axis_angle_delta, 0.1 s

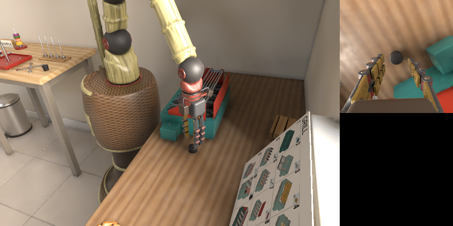R 176 -493 849, 0 0 -100, -29 96 0, 54. Base. Camera -136 -1169 1458, 27 79 -55, 93 -36 -6

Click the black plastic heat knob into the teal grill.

position: 0.1 0.0 -0.7; rotation: -0.98 0.02 0.21 0.5
base: 0.0 0.0 0.0
